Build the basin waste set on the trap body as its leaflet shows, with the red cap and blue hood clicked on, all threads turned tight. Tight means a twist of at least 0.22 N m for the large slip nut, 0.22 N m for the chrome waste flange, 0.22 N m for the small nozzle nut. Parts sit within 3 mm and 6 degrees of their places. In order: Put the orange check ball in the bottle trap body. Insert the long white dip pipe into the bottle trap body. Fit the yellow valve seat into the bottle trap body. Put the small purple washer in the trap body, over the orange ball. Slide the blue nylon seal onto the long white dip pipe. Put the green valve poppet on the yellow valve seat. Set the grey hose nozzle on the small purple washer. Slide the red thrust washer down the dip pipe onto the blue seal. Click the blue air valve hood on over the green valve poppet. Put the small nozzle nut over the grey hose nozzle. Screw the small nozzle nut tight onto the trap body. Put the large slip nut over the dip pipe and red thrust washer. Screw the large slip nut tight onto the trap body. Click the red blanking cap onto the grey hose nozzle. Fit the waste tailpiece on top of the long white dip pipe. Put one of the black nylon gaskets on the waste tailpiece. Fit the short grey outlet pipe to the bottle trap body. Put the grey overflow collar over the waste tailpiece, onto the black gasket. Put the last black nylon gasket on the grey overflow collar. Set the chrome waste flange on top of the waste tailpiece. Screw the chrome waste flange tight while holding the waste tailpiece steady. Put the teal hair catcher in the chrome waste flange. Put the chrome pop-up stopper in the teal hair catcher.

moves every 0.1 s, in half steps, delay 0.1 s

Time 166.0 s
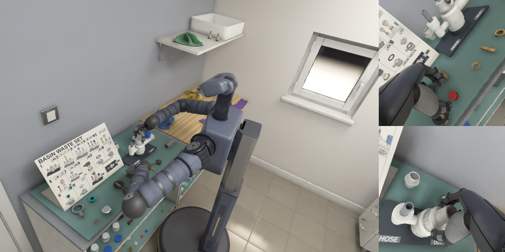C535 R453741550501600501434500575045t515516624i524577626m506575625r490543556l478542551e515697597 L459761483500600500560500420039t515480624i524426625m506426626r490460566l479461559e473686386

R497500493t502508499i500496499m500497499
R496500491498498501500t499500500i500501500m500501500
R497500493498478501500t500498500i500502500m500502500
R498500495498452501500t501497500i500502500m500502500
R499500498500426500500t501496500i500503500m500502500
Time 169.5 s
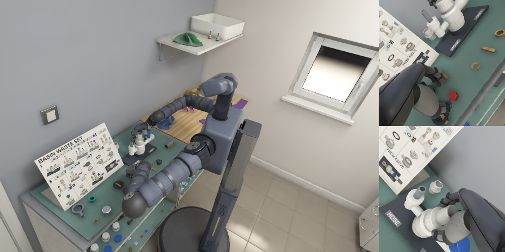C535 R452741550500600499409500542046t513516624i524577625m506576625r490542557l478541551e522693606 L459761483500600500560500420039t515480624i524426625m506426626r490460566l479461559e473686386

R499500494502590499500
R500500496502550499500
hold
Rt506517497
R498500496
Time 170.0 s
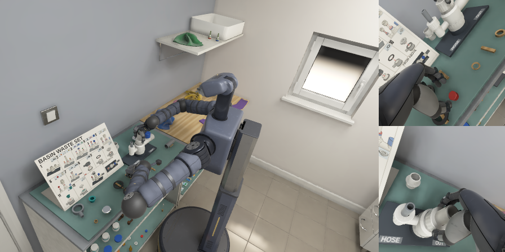C535 R453741550499600500434500575046t513516624i524577625m506577625r490542556l478542551e516697597 L459761483500600500560500420039t515480624i524426625m506426626r490460566l479461559e473686386

R499500498500500500500
hold
hold
hold
R498500496501500497500t504512498i499493499m500494499
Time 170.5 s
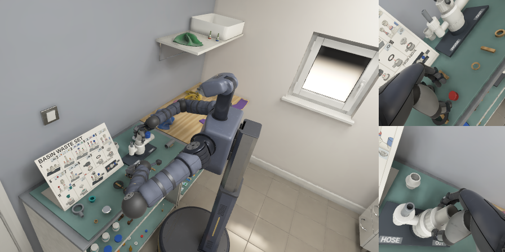C535 R453741550498600499434500575046t514516624i524577625m506577625r490542556l478542551e516697598 L459761483500600500560500420039t515480624i524426625m506426626r490460566l479461559e473686386

R498500495501498497500t501504500i500498500m500498500
R498500495501478497500t500499500i500501500m500501500
R498500496501452497500t500498500i500502500m500502500
R502500499501430497500t500497500i500504500m500503500
R503500501500414500500t500495500i500505500m500504500e551472558
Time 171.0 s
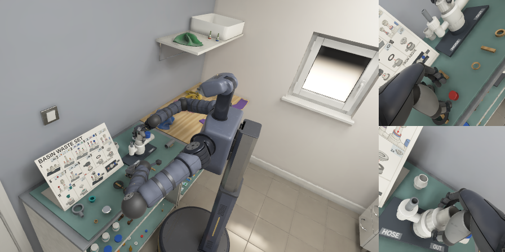C535 R452741549500600500414500551051t514514624i524580625m505580625r490542556l478542551e520695603 L458761483500600500561500420039t515480624i524426625m506426626r490460566l479461559e473686386

R502500504500406500500t501496500m501504500r500498503l500499501
R502500504500406500500m501502500r500498506l500498505
R501500502500408500500r500498505l500499504
R499500503498410501500l501499506e526462528
R499500503497416499500r500500502
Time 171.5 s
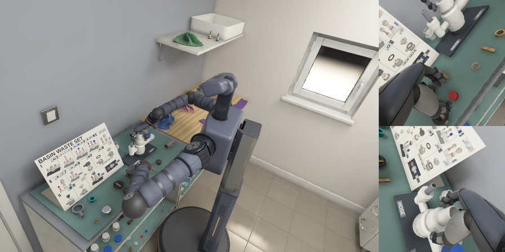C535 R453741549500600501403500475058t515510624i524583625m506583625r490540561l478540555e530689614 L459761483500600500561500420039t515480624i524426625m506426626r490460566l479461559e473686386

R497498503498424501500r500500502l501499504e499466507
R499498503498428501500r500500502l500500502
R499498503500428500500r500500502
R498500501500426500500t500503500i500498500m500497500r500500502
R497500499498446501500t500511500i500489500m500489500
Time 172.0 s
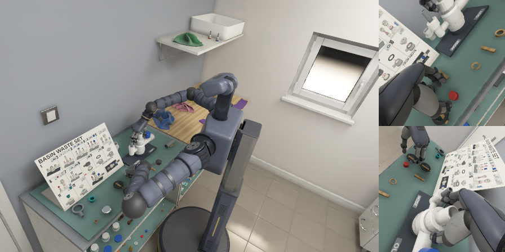C535 R452741550500600501449500414058t515510624i524583625m506583625r490540565l479539559e528683614 L459761483500600500560500420039t515480624i524426625m506426626r490460566l479461559e473686386

R500500500500474500500t500512500i500488500m500489500
Rt501506500i500498500m500498500
R502500499500500500500t501516498i499495499m500496498r500501498l500500498
Rt502528494i498489498m500490496r500500497l501500497
R500500500t502531492i498487497m500488496
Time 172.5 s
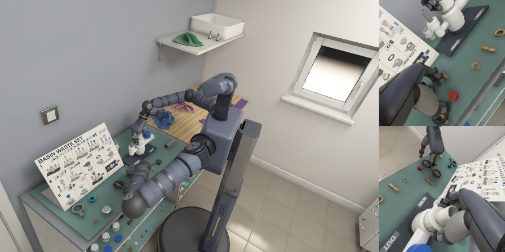C535 R452741550500600500458500409046t515516625i524577626m506577625r490540564l479539558e527684613 L459761483500600500560500420039t515480624i524426625m506426626r490460566l479461559e473686386

Rt503533491i498483496m500484495r500500497l501501497
Rr500500497
R499498498500502500500l500500498
R499498498500518500500r500500497l500500498
R500498500500538500500
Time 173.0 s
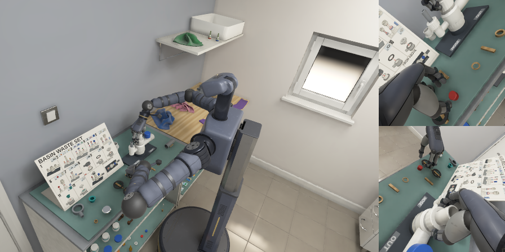C535 R452741550500600500454500411045t515516625i524577625m506576625r491540560l479540554e528684613 L459761483500600500560500420039t515480624i524426625m506426626r490460566l479461559e473686386

R502498499500548500500r499501497l500501498
R501500497500550500500
R499500498498550501500
R501498497498548501500r500501499l500501499
R501500497500548500500
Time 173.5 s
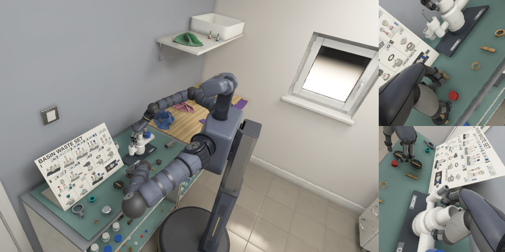C535 R452741550500600500419500441045t514517624i524577625m506576625r490541557l478541552e531682616 L459761483500600500560500420039t515480624i524426625m506426626r490460566l479461559e473686386

R501500497500548500500
R501498497500548500500t505533491r500502499l500500499e497506497
R499498498500550500500
R499498498501550502500
R499498498501550502500t508533491i498484497
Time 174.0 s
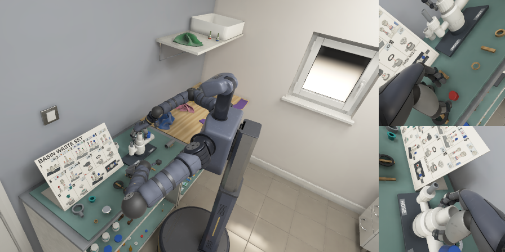C535 R452741550500600500402500482045t510517624i524576625m507577625r490543556l478542551e530684615 L459761483500600500560500420039t515480624i524426625m506426626r490460566l479461559e473686386

R500498500502550499500
R500498500502548499500t512533491m498483495
R500500500500490500500
Rt516533491
hold
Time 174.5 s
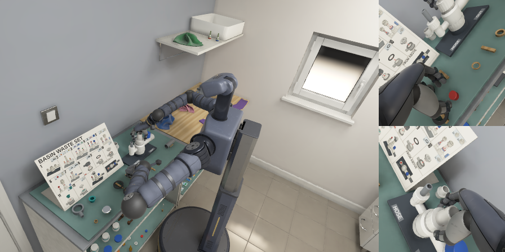C535 R452741550500600500400500495044t512517624i524576625m506576625r490543556l478542551e529686613 L459761483500600500560500420039t515480624i524426625m506426626r490460566l479461559e473686386

hold
hold
R501500497500512500500
R501500497500522500500
R501500497500518500500
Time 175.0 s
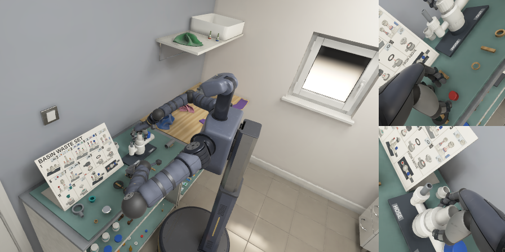C535 R452741550500600500400500502044t511517624i524576625m506577625r490543556l478542551e528687613 L459761483500600500560500420039t515480624i524426625m506426626r490460566l479461559e473686386

Rt514533490
hold
Rt516533490
Rt513526495i498488498m499487497 L500504500
R501500497500504500500t504509499i499496499m500496499 L502522499
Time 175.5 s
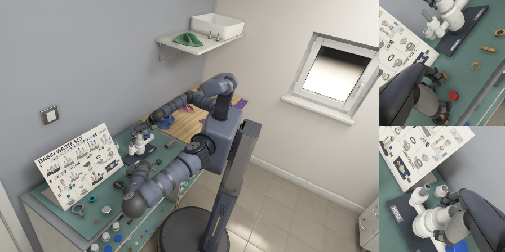C535 R452741550500600500400500504044t510517624i524576625m506577625r490543556l478542551e528687612 L459761483500600500560500420039t515480624i524426625m506426626r490460566l479461559e473686386

R501500497500506500500t500499500i500501500m500501500 L502540499m500501499
Rt500498500i500502500m500502500 L502544499t500499500i500501500
R501500497500504500500t501497500i500503500m500503500 L500538500t500498500i500503500m500502500
R500500500500504500500t501497500i500504500m500504500 L500526500t500495500i500502500m500502500
R500496500500504500500t504493500i500506500m500507500r500498504l501499504e495492498 L500516500t500498500i500502500m500502500
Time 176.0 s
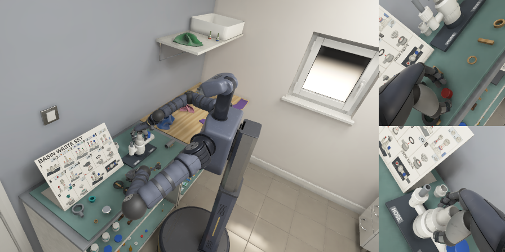C535 R452741549499600499400499508052t509513624i525580625m506581625r490543556l478542551e527688612 L459771483500600500560500420035t515478624i524428625m506428625r490460566l479461559e473691388

R501480502t504496500i499504500m500503500l500499503 L500508500t500491500i500510500m500510500
R500460500t504498500r500498507l501498506 L500502500500498500500t500490500i500511500m500512500
R500438500t502501500r500500504l500499503 L500500500t500490500i500511500m500511500
R503424501m500499500r500500504l500500503 L500500500500502500500t500495499i500502499m500502499
R508426507500496500500t501501500l500500502 Lt501487496i499504498m499504497r500500497l500500498
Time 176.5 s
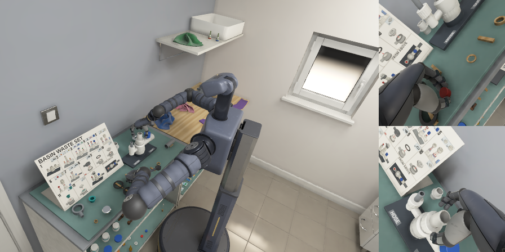C535 R453729549499600499400499509059t514510624i524584625m506584625r490541563l478540557e526681613 L459772483500600500560500420018t515471625i524438626m507438626r490460566l479461559e473692389

R518440516501490497500t501502500i500499500r500499503l501499503e521464521 Lt502479492i498507496m499507495
R538464535501482497500t501506500i500497500m500497499r500499501l501499501e549468535 Lt502481493i498509497r500500497l501500497
R558488550500476500500t500501500i500499500m500499500r500499501l501500501 Lt502481494i498512497m500510496r500500497
R569512559500474500500r500500501 Lt501482494m500511496r500500497l501499498
R565528556500474500500t500498500l500500501 L503498501r500500497l500500498
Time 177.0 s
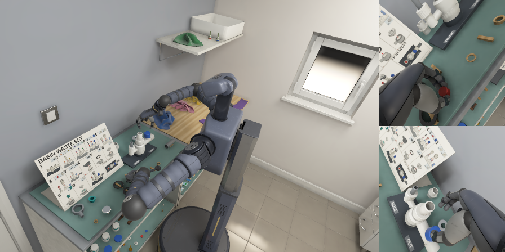C535 R464721560500600500400500491055t515512624i524582625m506582625r490540566l479539559e542676623 L459772483500600500560500420016t515468624i523437625m506438625r490460561l479460556e473692389

R547534540500480500500 Lr500500497l500500498
R529534524499488498500
R512522512499494498500 Lm500509496r500499497l500499498
hold
hold
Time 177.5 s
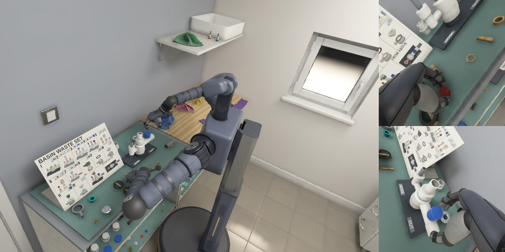C535 R471728566500600500402500480056t515511624i524582625m506583625r490540566l479539560e555678626 L459772483500600500560500420016t515468624i523437625m506438625r490459557l479460552e473692389

Lr499499499l500499499
L500498500
L500490500
L500478500m500509497r500498499l500499499
R502500499 L500466500
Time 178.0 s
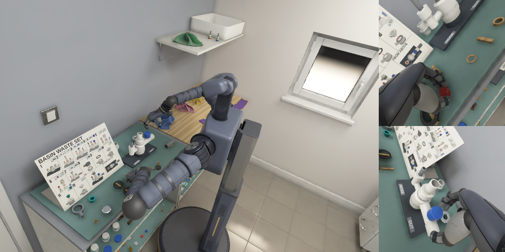C535 R471728566500600500402500481056t515511624i524582625m506583625r490540566l479539560e554678626 L459770483500600500560500420016t515468624i523437626m506438625r490458556l478458551e473691388

L500456504
L494444516
L489432534e475476518
L484424556
L478420572
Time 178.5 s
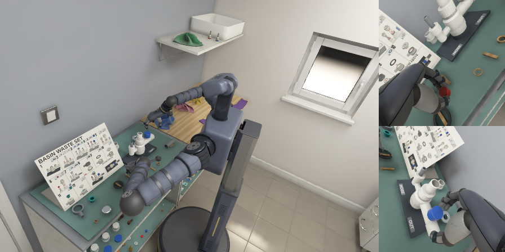C535 R472728566500600500402500481056t515511624i524582625m506583625r490540566l479539560e555678626 L456753490500600500560501420016t515468624i523437626m507437625r490457556l478458551e468685391

L477422583
L473426589
L471432595
L472436597
L473446594e463478596
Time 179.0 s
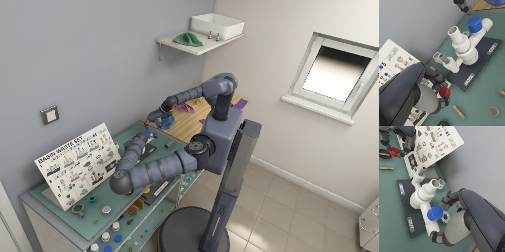C535 R471728566500600500402500481056t515511624i524582625m506583625r490540566l479539560e554678626 L449734514500600500560500420016t515468624i523437626m507437625r490457556l478458551e454682414

L475456589e471476590
R500500500 L479468575
L483482558
L488500536
L493514519
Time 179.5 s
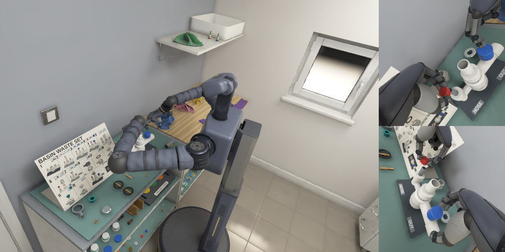C535 R471728566500600500402500481056t515511624i524582625m506583625r490540566l479539560e554678626 L443727533500600500560500420016t515468624i523437626m507437625r490457556l478458551e449678432

L499514507
hold
hold
hold
L499506498
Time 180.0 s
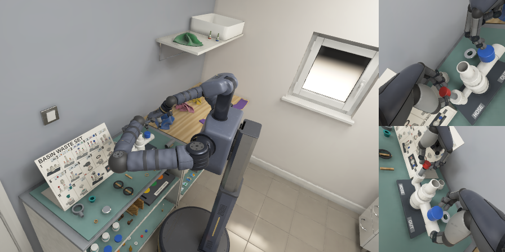C535 R471728566500600500402500481056t515511624i524582625m506583625r490540566l479539560e554678626 L443729534500600500560500420016t515468624i523437626m507437625r490457556l478458551e449680433

L497514499
L498516501
L500516500
L502510499
L502504499
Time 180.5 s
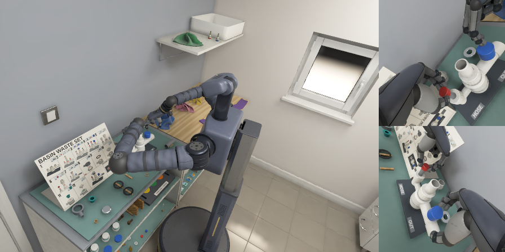C535 R471728566500600500402500481056t515511624i524582625m506583625r490540566l479539560e554678626 L443732534500600500560500420016t515468624i523437626m507437625r490457556l478458551e450682433

hold
hold
L500504500t502478492i498513495m499512495
L500506500t502475491i498514495
L500508500t502475490m499513494
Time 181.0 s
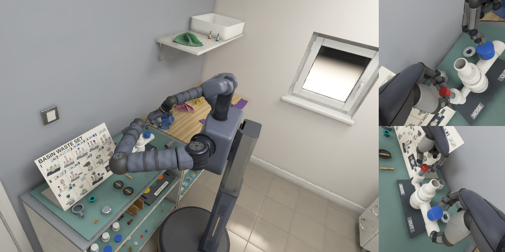C535 R471728566500600500402500481056t515511624i524582625m506583625r490540566l479539560e554678626 L443733534500600500560500420016t515468624i523438625m506438625r490457556l478458551e450682433

L500508500t502474490
L500506500
hold
hold
hold
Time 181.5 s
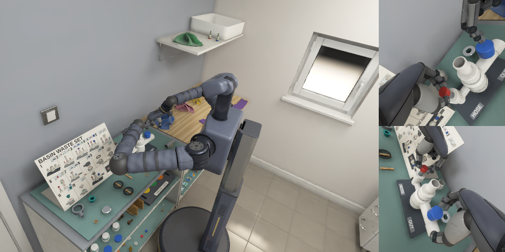C535 R471728566500600500402500481056t515511624i524582625m506583625r490540566l479539560e554678626 L443734534500600500560500420015t515468624i524438625m506438625r490457556l478458551e450683433

L500504500
L500508500
L500510500
L500514500
L500518500
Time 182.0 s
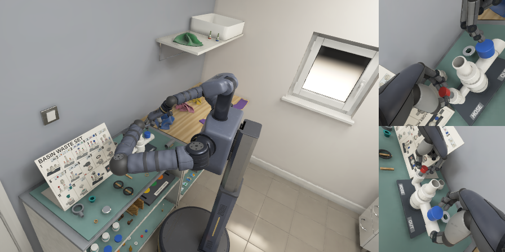C535 R472728566500600500402500481056t515511624i524582625m506583625r490540566l479539560e554678626 L443735534499600501560501420015t514468624i524438625m506438625r490457556l478458551e450683433

L499520498
L499522498
L498502501500500500500
hold
hold
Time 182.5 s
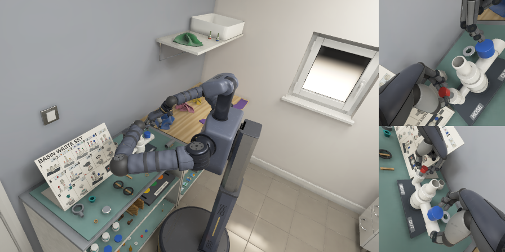C535 R472728566500600500402500481056t515511624i524582625m506583625r490540566l479539560e554678626 L443735534499600501560501420015t514469624i524439625m506439624r490457556l478458551e450684433

Lt504473489m500511496
hold
hold
L498500501
hold
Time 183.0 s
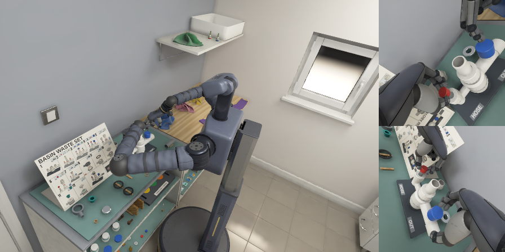C535 R472728566500600500402500481056t515511624i524582625m506583625r490540566l479539560e554678626 L443735534499600501560501420015t515469624i524439625m506438625r490457556l478458551e450684433

hold
hold
hold
L500500500
hold
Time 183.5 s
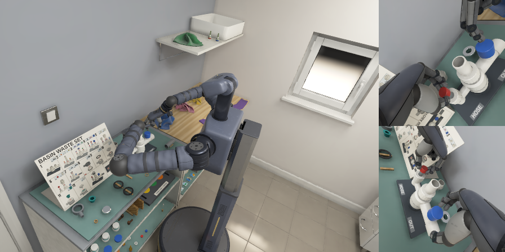C535 R471728566500600500402500481056t515511624i524582625m506583625r490540566l479539560e554678626 L443735534499600501560501420015t515469624i524439625m506438625r490457556l478458551e450684433

hold
hold
L500502500497500499500t502483494i499508497m499507497
L500504500497500497500t500497500i500501500m500501500
L500504500497502497500t500501500i500499500m500499500
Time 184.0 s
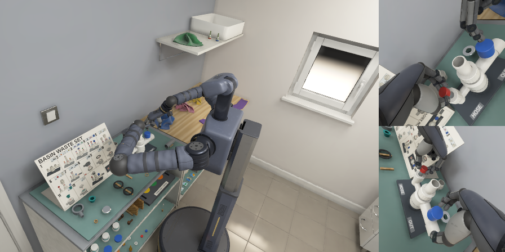C535 R471728566500600500402500481056t515511624i524582625m506583625r490540566l479539560e554678626 L443735534500600500560500420017t515470624i524438625m506438625r490457556l478458551e450684433

R496500500 Lt500502500i500497500m501498500
R479502498 L502504499500502500500t500503500i500496500m500496500
R456506496 L500500500500504500500t500500499i499500500m500500499
R432508496500502500500 L499480498t500506500i500494500m500493500r500501502l500501501
R412508496 L498458496500502500500t500514500i500486500m500486500r500502504l500501502
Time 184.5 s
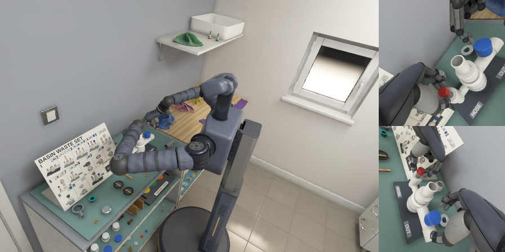C535 R463729566500600500402500481056t515511624i524582625m506583625r490540566l479539560e547679624 L443734533500600499558499419024t515473624i524435625m506434625r490457556l478458551e450683433

R396512495500504500500 L501452478500506500500t500522500i500478500m500478500r500504505l501502505
R384516491501504502500e409506454 L501458453500512500500t500519500i500481500m500481500r500501506l501501503
R380524482501504502500 L501480420500518500500i500488500r500500504l501502505
R379530476501506502500 L503502395500524500500r500499503l500501504
R386540471501506502500 L508524382499530498500r500500502l500501504e544494374
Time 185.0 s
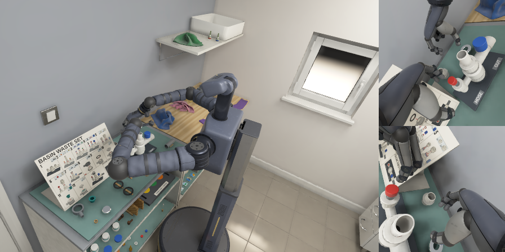C535 R432735562501600499401501485056t515511624i524582625m506583625r490540566l479539560e523682610 L443727518500600499547499412071t515496624i524410625m507410625r490459564l479461558e453678416

R395544469501504502500 L511538379499536498500r500500502e555494380
R416550470501504502500 L512550382501538497500e564500389
R437554474 L514560386501538497500e567500401
R461550483 L515568390499536498500
R483544492 L517574398500534500500
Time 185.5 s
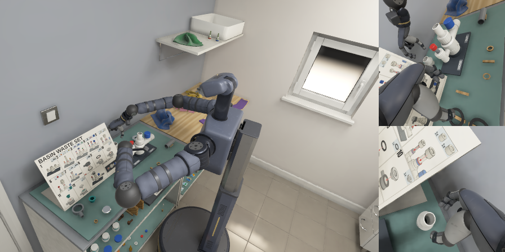C535 R411748554501600499401501487056t515511624i524582625m506583625r490540566l479539560e507689591 L447741486501600499514499401072t515497624i524410626m507410625r490459565l478461560e470678387

R496526500 L517578413500530500500
R501510502501502502500 L516576433500524500500
L510568460498514501500
L505554482498508501500
R498500501 L500530496
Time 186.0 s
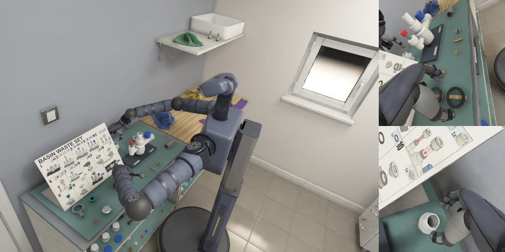C535 R411751554500600500401500488056t515511624i524582625m506583625r490540566l479539560e507690590 L450760470500600499496499400072t515497624i524410626m507410625r490459565l478461560e477680381

hold
hold
R502498499
hold
hold
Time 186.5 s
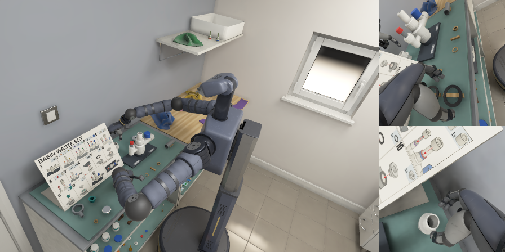C535 R411751554500600500401500488056t515511624i524582625m506583625r490540566l479539560e507690590 L450761470500600499496499400072t515497624i524410626m507410625r490459565l478461560e477681381

R501522502
R501542502t500501500
R500548500i500499500m500499500
R499538498
R500528500t500506500i500497500m500497499r500500499l500500499
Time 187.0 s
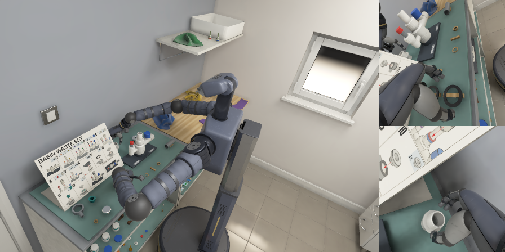C535 R410760554500600500401500488055t515512624i524582625m506582625r490540566l479539560e507695587 L450761470500600499496499400072t515497624i524410626m507410625r490459565l478461560e477681381

R501516502t500503500i500497500m500497500r499500500 L502500499
R500508500500498500500t500511500i500489500m500489500
Rt500511500i500488500m500488500
Rt500510500i500488500m500488500l500500501
Rt501500500i500500499m500500499r501500500
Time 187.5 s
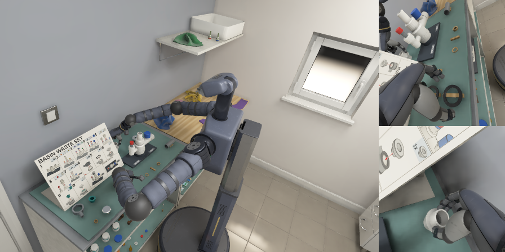C535 R410763554500600500401500487034t515521625i524570626m506571626r489540566l478539559e507696586 L450761470500600499496499400072t515497624i524410626m507410625r490459565l478461560e477681381

Rt501507498i499499499m500498498r501500498l501500499
Rt501515496i499497498m500495497r500500497l501500497
Rt501516496i499494499m500493498r500500497
Rt500515497i499491499m500491498r500500497l501500497
R502496499r500500497
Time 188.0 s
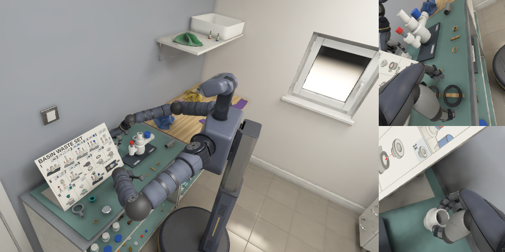C535 R410763554500600500401500487033t515523624i524571625m506572625r490540563l479539557e507696586 L450761470500600499496499400072t515497624i524410626m507410625r490459565l478461560e477681381

R502488499r500500497l501501498
R500476500r500500497l500500498
R501462502e500476515
R505448502t501516496i499493498r500501497l500500498e500472520
R516428501e510464533
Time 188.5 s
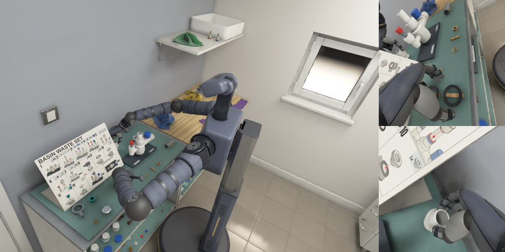C535 R411755555500600500401500487033t515523624i523570625m506571625r490540559l479539553e507692590 L450761470500600499496499400072t515497624i524410626m507410625r490459565l478461560e477681381

R531410501e519456546
R550396504r499501499l500501499e531450558
R567392502e539448561
R581394498e545448561
R590400494r500501499l500501499e547450555
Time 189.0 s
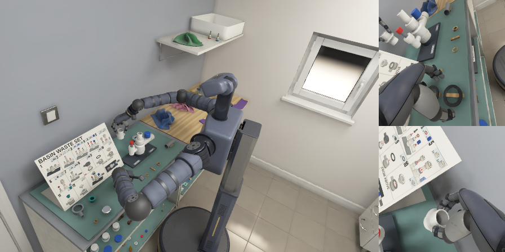C535 R425728555499600500401499488033t515523624i523570625m506571625r490541557l478540552e516679605 L450761470500600499496499400072t515497624i524410626m507410625r490459565l478461560e477681381

R596412489
R597426486
R588448482
R574472479
R549502482
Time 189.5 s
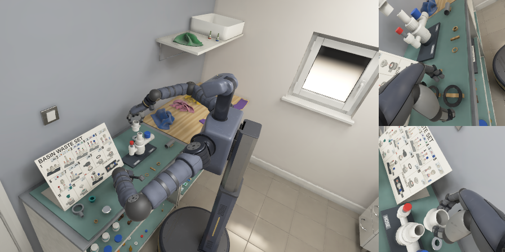C535 R449711551499600500401499488033t515523624i523570625m506571625r490542556l478541551e527671615 L451761470500600499496499400072t515497624i524410626m507410625r490459565l478461560e477681381

R524520489
R509520496
hold
hold
hold
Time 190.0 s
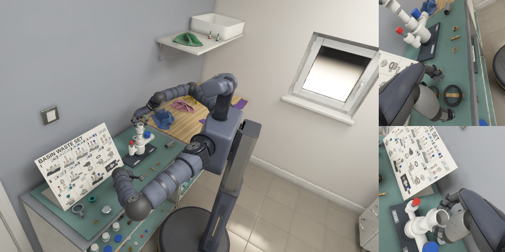C535 R453714550500600500401500487033t515523624i523570625m506571625r490542556l478541551e528673615 L450761470500600499496499400072t515497624i524410626m507410625r490459565l478461560e477681381

R501504497
R499510498
R499512498
R500510500
R502512499
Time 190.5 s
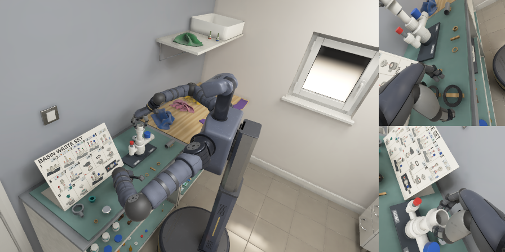C535 R453716549500600500401500487033t515523624i523570625m506571625r490542556l478541551e528674615 L450761470500600499496499400072t515497624i524410626m507410625r490459565l478461560e477681381

R503514501
hold
R500502500
hold
hold
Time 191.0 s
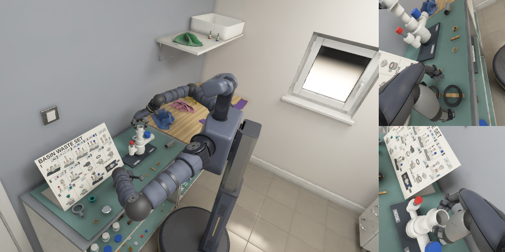C535 R453718549500600500401500487033t515523624i523570625m506571625r490542556l478541551e528675615 L450761470500600499496499400072t515497624i524410626m507410625r490459565l478461560e477681381

R500514500t501514497i500494499m500493498r500501499e503502503 L500522500
R500526500t501511498i500495499m500494499l500501500e503508501 L500542500t500498500m500501500
R500524500t501509499i500496500m500495499e503510501 L500546500t500499500i500501500
R500514500t500506499i499497500m500497499e499506498 L500540500t500498500i500503500m500502500
R500506500500502500500t500502500i500499500m500499500l500499500 L500528500502500499500t500495500i500502500m500502500l501500499
